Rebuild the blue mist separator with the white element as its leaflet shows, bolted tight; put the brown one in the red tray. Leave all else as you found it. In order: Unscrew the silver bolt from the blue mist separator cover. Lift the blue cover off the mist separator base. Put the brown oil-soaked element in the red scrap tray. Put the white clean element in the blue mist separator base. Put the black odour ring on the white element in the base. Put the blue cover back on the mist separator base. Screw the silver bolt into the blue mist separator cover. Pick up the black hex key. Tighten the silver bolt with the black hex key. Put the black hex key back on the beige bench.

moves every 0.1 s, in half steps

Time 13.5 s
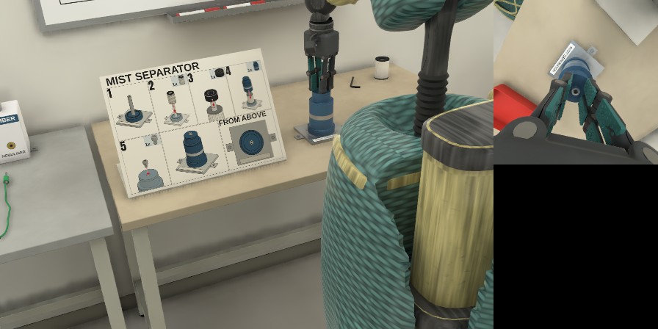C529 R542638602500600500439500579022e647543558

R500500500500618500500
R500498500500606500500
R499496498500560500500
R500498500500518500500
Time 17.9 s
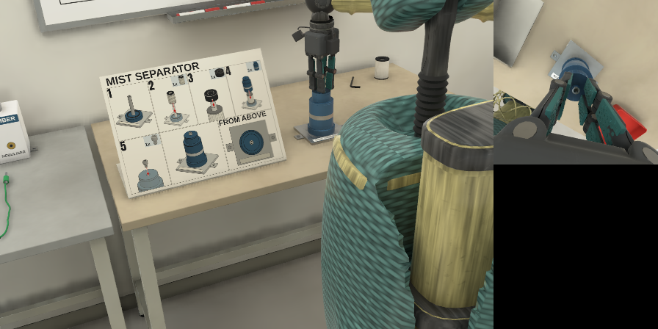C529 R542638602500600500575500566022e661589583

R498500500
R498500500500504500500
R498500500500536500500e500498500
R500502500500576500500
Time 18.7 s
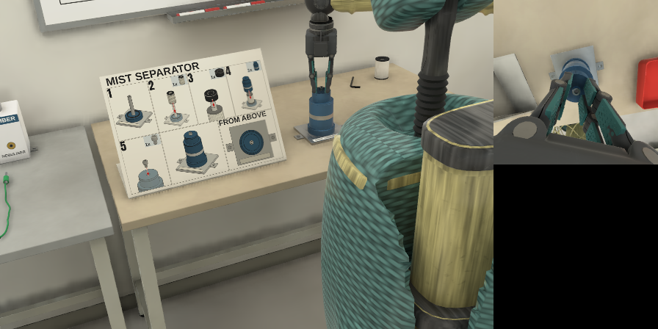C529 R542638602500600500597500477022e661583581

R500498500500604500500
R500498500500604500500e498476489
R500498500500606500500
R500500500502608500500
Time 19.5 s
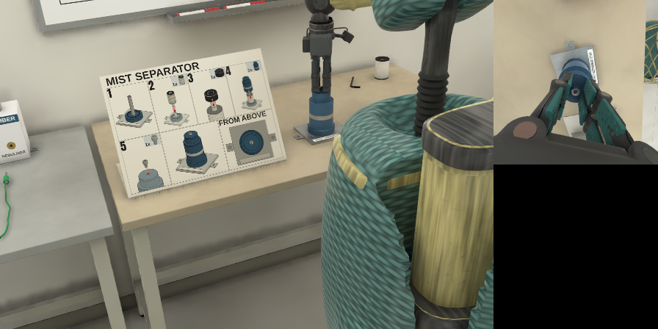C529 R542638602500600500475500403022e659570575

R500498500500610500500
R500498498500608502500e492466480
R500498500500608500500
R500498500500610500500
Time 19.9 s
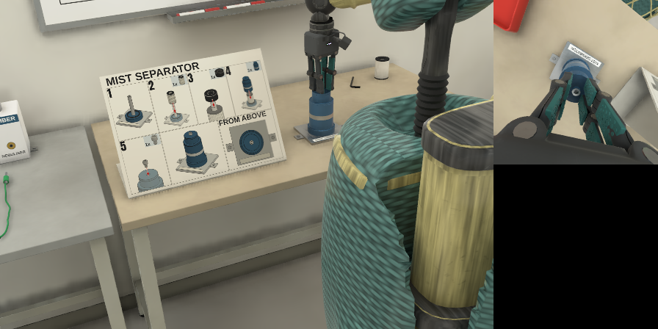C529 R542638602500600499412500452022e657562570

R498498500502608500500
R498500500502608500500
R500500498500610500500
R500498500500614500500e479454468
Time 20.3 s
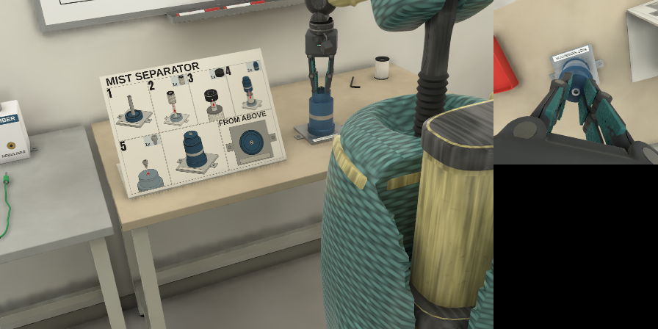C529 R542638602500600500405500531022e652552564

R498498500502614500500
R498498500502614500500
R499498498500616500500
R500498498500620500500
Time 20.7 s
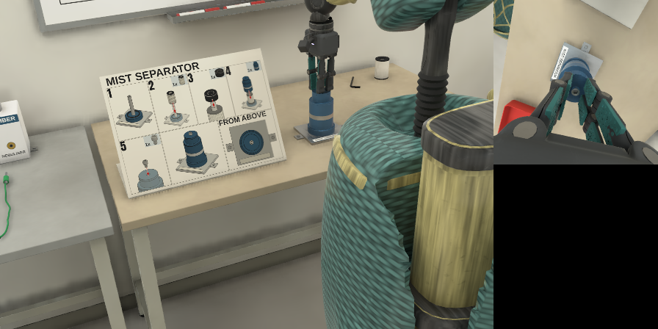C529 R542638602500600500462500592022e646541556

R500498500500596500500
R500498500500550500500
R500500500500514500500
hold
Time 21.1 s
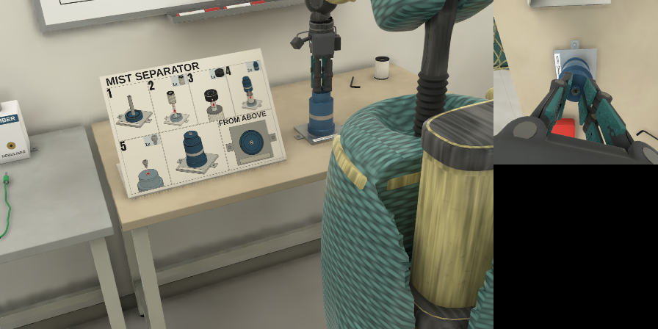C529 R542638602500600500495500600022e640535550

hold
R499498498500500500478
hold
R500500500
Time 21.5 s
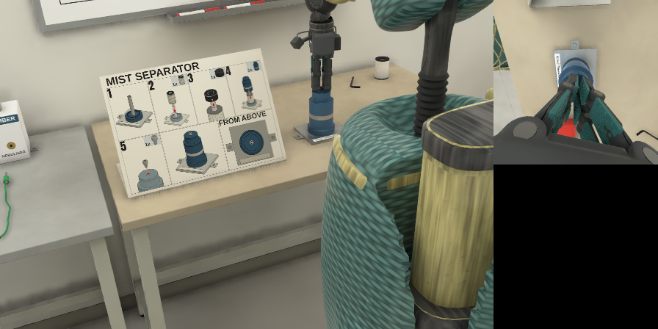C529 R542638602500600500495500600005e640534550

hold
hold
hold
R500502500500476500500
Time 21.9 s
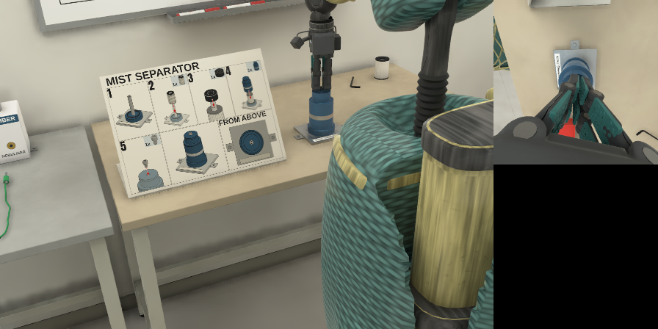C529 R542638602500600500493500600003e640535550

R498502500500430500500
R500502500500396500500
R500502500500384500500
R498502500500382500500
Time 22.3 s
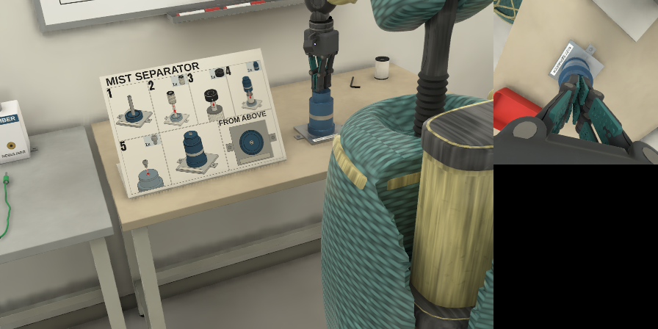C529 R542638602501600500427500569003e647543557

R498502500500382500500
R498502500500384500500
R500502500498388500500e530558538
R500502500498388500500
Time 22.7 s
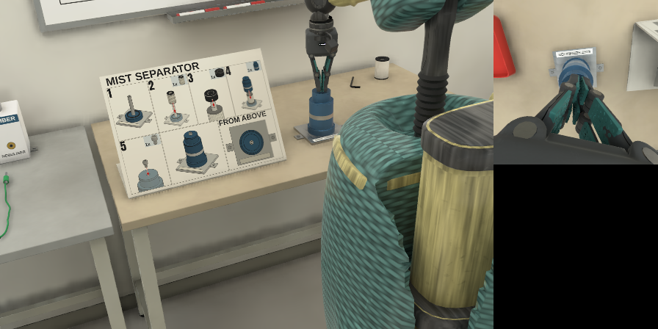C529 R542638602501600500400501492003e654554565

R500502500500388500500
R498502500500388500500
R498502500498390500500
R500502500498388500500
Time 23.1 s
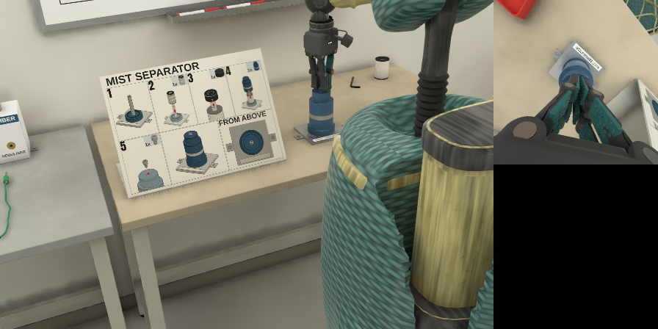C529 R542638602500600500438500421003e657564571

R500502500500388500500
R500500500500390500500
R498500500500388500500e507542522
R498500500500390498500
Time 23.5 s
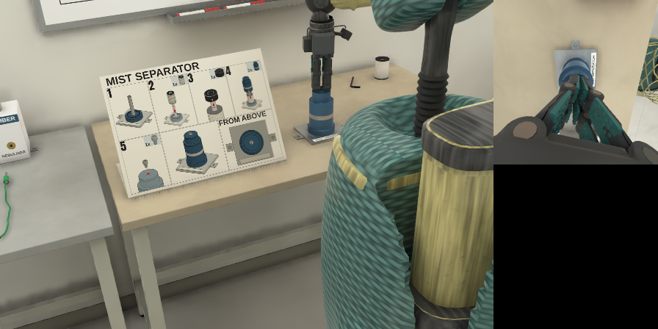C529 R542638602500600500515500401003e659572575

R498500500500390498500
R498500500500392498500
R500500500500394500500
R500500500500394500500e502536517
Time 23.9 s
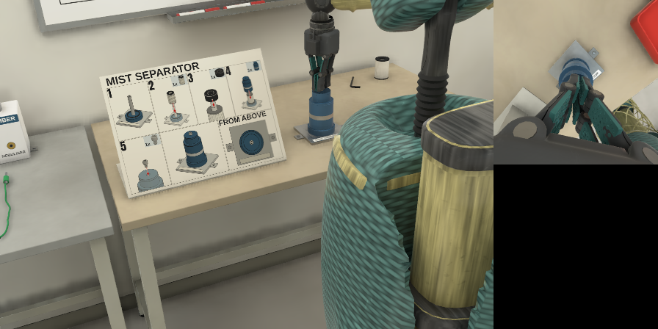C529 R542638602500600500581500442003e661579579

R498500500500396498500
R498500500500396498500
R498500500500394498500
R498500500500396500500
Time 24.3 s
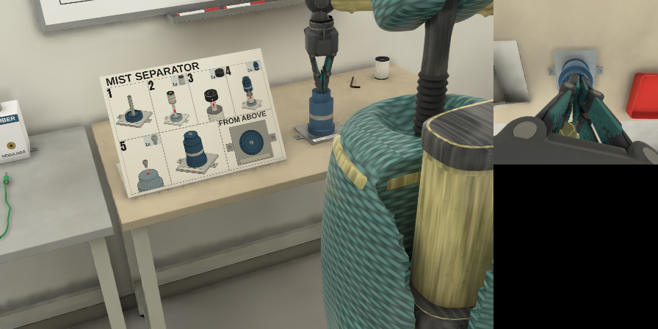C529 R542637602500600500599500516003e661585582

R498500500500396500500e501532513
R498500500500402498500
R498500500500438500500
R498500500500478500500
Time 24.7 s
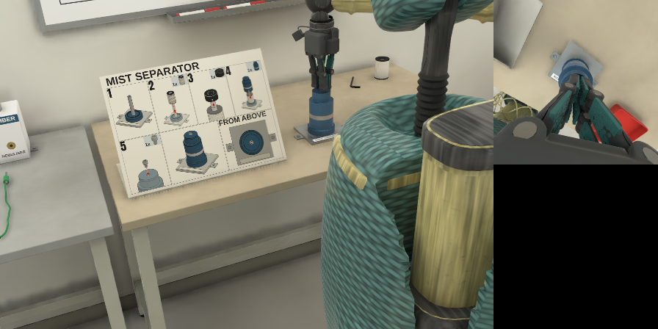C529 R542637602500600500575500566003e661590584

hold
hold
R498500500500500500516
hold
hold
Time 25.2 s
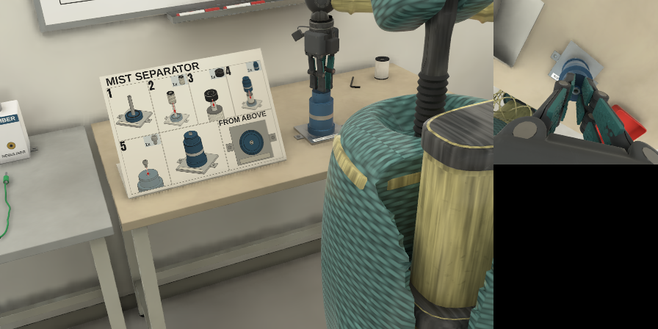C529 R541637602500600500574500567022e661590584

hold
R500500498500524500500
R500502498500566500500
R500504500500594500500
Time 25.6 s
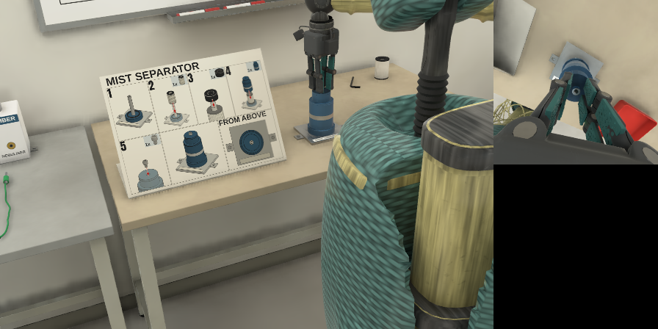C529 R542638602500600500587500549022e661588583

R500502500500604500500
R500500500500604500500e502478490
R500498500500606502500
R500498500501606502500
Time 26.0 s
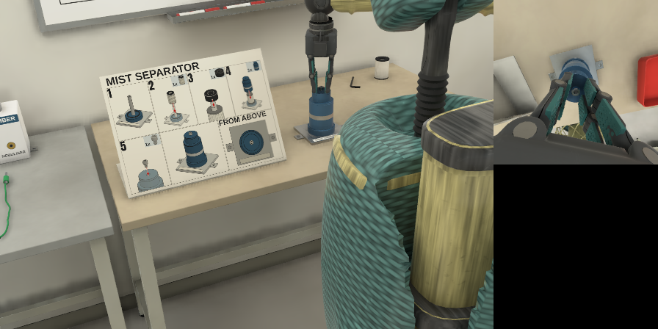C529 R542638602500600500596500474022e661583581

R500498498500604500500
R499498498500604500500
R498500500500606500500
R500500500500608502500e497474487
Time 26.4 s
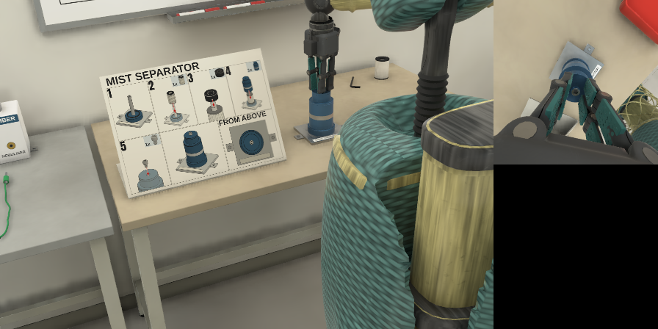C529 R542638602500600500550500413022e660576578

R500498500501608502500
R500500500502610500500
R499498498500608500500
R498498500500608500500
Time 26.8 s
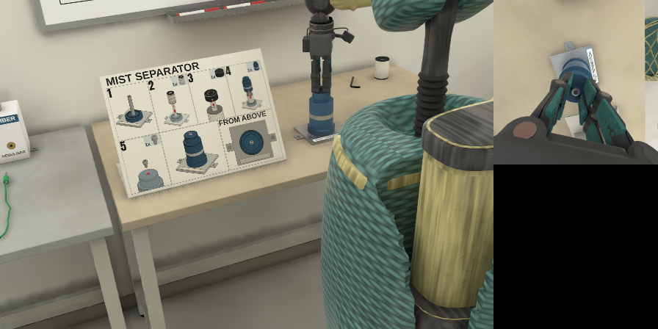C529 R542638602500600500472500404022e659569574

R500498500500610500500
R500498500500610502500
R500498498501610502500e492466480
R500500500502610500500
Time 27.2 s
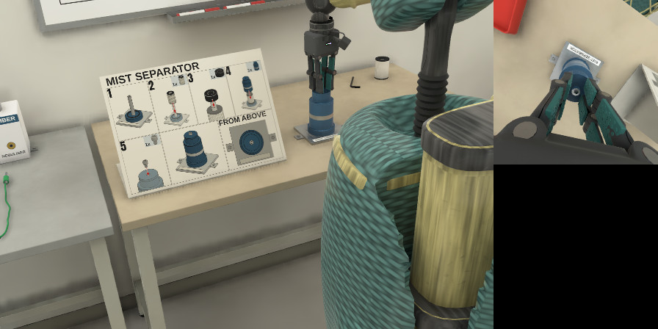C529 R542638602500600500411500455022e657561570

R498500500500610500500
R499498498500610500500
R500498498500612500500
R500498500500614500500
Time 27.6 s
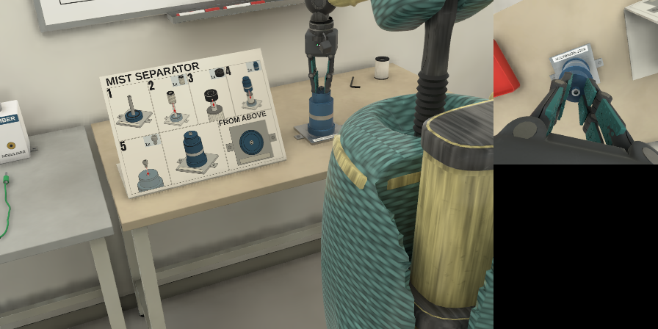C529 R542638602500600500406500535022e652551564

R498498500500614500500
R498498500502614500500
R500498500502616500500
R500500500500608500500
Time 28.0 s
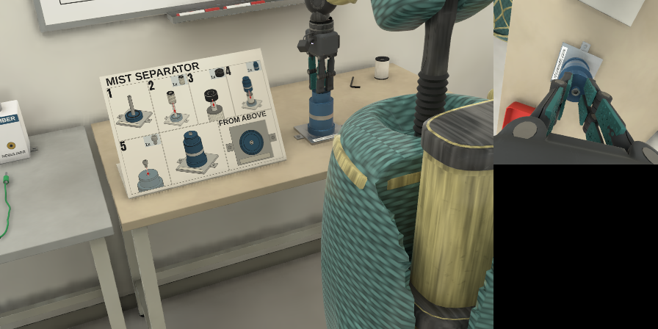C529 R542638602500600500465500594022e645540555

R500500500500566500500
R500500500500524500500
hold
hold
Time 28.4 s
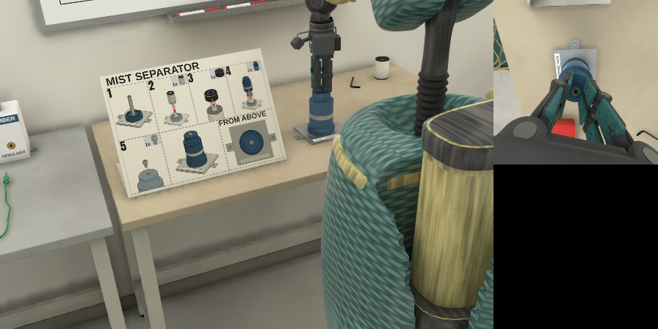C529 R542638602500600500495500600022e641536551

R499498498500498500478
hold
hold
hold
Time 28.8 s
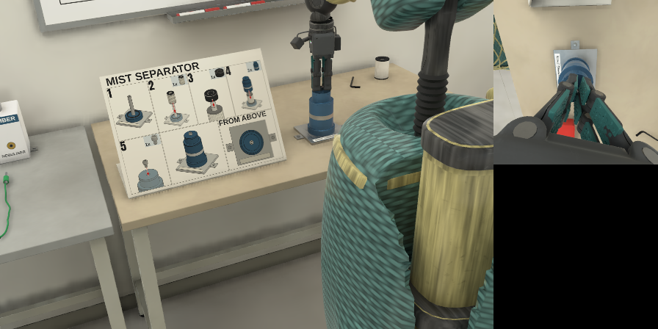C529 R542638602500600500494500600007e642536551

R500500500502490500500
R500500498500446500500
R500498500500402500500
R500498500500384500500
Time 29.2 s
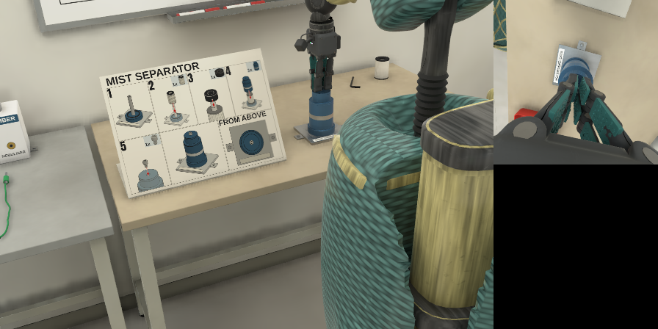C529 R542638602500600500458500591006e646541556

R500498500500384500500
R498498500500386500500
R498498500500386500500
R500498500500386500500e526556537
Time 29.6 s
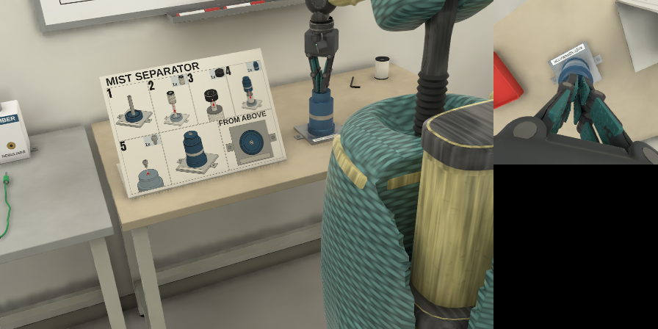C529 R542638602500600500404500527006e653552564

R500498500500390498500
R500498500500392500500
R500498500500390500500
R500498500500390500500
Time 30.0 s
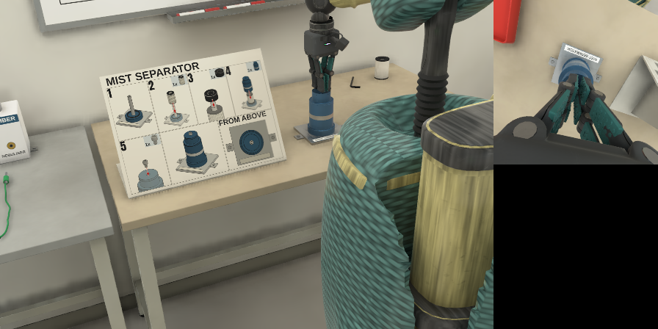C529 R542638602500600500414500448006e657562570

R500498500500390498500
R500498500500392498500e509542523
R500498500500390498500
R500498500500390500500
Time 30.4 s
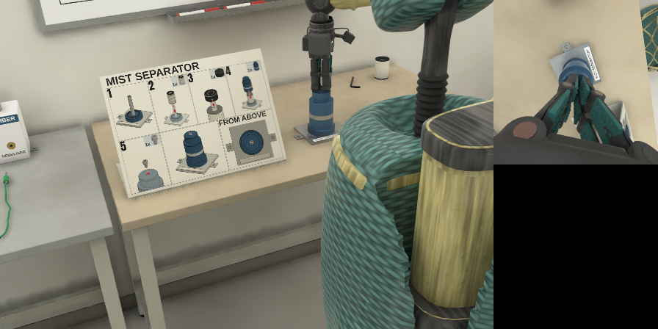C529 R542638602500600500480500402006e659571575

R500498500500392500500
R500498500500390498500
R500498500500392498500
R498498500500394498500e502534517
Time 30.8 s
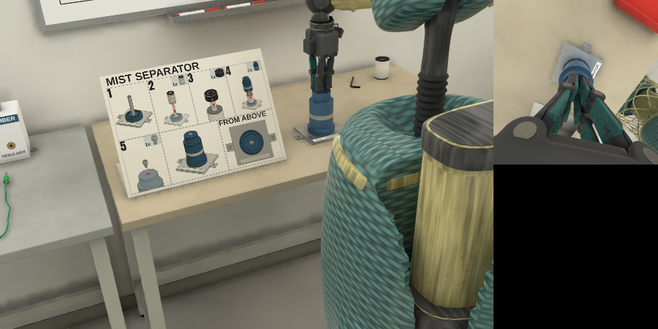C529 R542638602500600500557500418006e661577578

R498498500500396498500
R500498500500396498500
R500498500500396498500
R500498500500396498500
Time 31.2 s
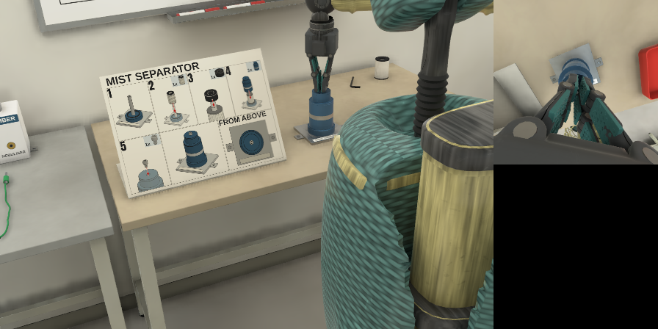C529 R542638602500600500598500481006e661584581

R500498500500396498500e499528512
R498498500500396498500
R498498500500396498500
R498498500500426500500
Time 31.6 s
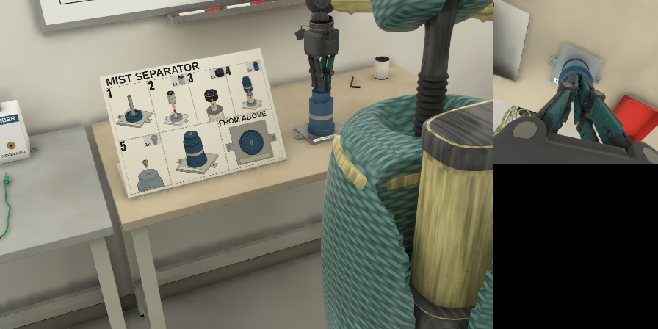C529 R542638602500600500583500555006e661589583

R500498500500468500500
hold
hold
R498498500500500500516
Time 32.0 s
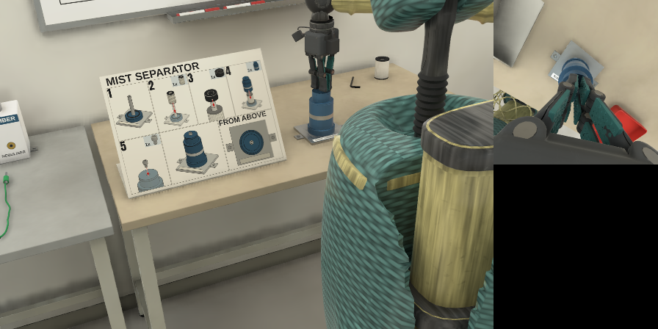C529 R542638602500600500574500567006e661590584

hold
hold
hold
R500500498500514498500
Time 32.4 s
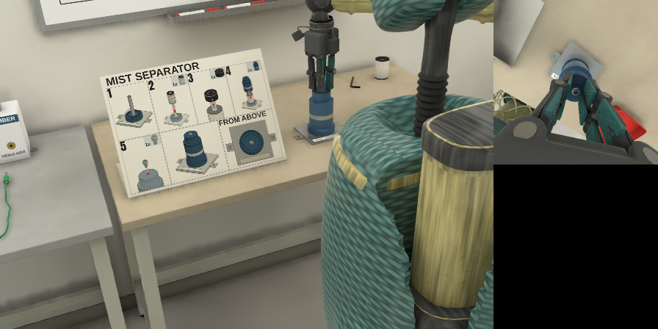C529 R542638602500600500574500567022e661590584

R500502498500552500500
R499502498500588500500e501484494
R499502498500604500500
R498500500500604500500
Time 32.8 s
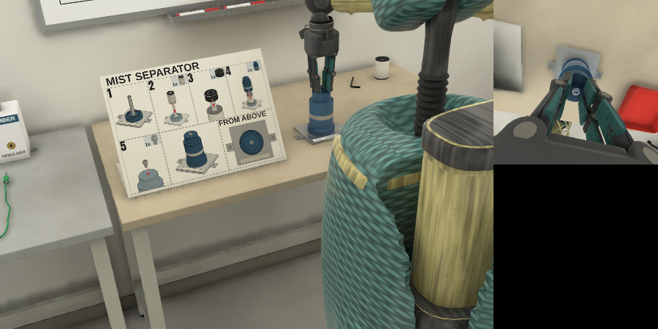C529 R542638602500600500598500518022e661587583

R500498500501604502500
R500498500501604502500
R500500498500604500500
R498500500500606500500e496474489
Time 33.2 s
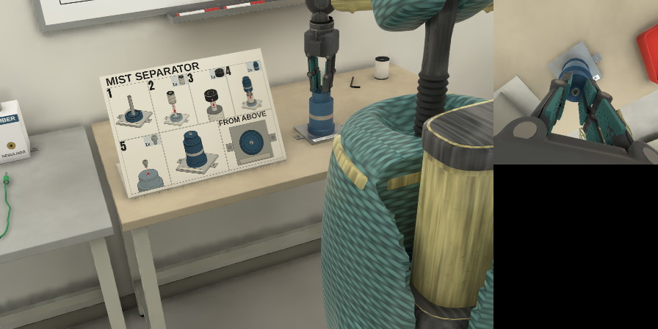C529 R542638602500600500583500444022e660580580

R498498500500606502500
R500498500500604502500
R500500498500604500500
R500500500500606500500
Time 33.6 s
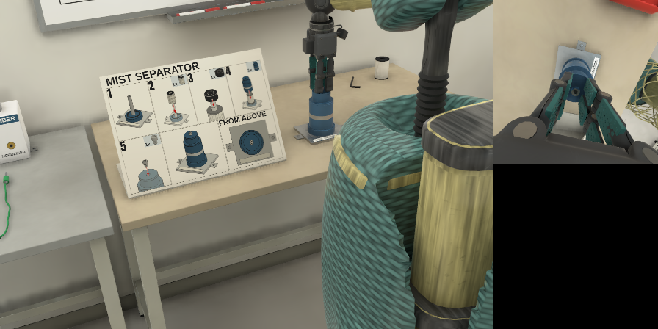C529 R542638602500600500520500402022e660574577

R500498500501608502500
R500498500500610502500
R500498498500610500500e492468484
R498498500500610500500
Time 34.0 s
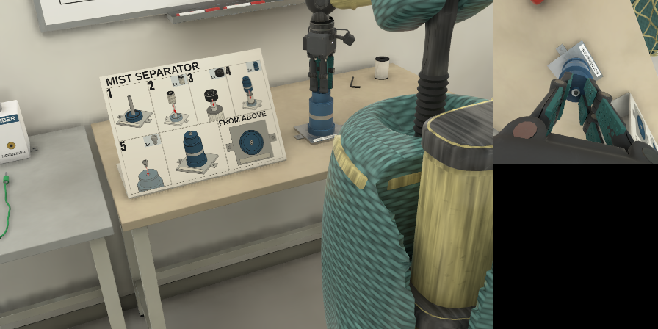C529 R542638602500600500443500418022e658567573

R498498500502610500500
R500498498500610500500
R500500498500608502500
R498500500500610502500
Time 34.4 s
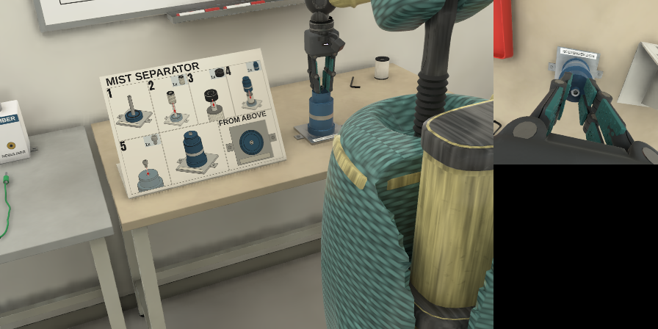C529 R542638602500600500401500486022e656558568

R500498500500612500500
R498498500500614500500
R498498500500614500500
R500498498500614500500
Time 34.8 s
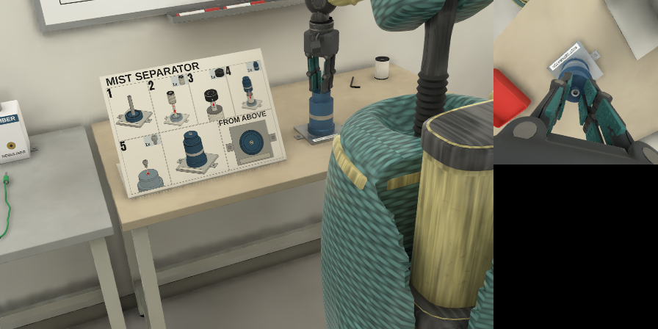C529 R542638602500600500423500564022e650547561

R500498498500616500500
R500498498502616500500
R500498500502584500500
R500498500500538500500e488486489
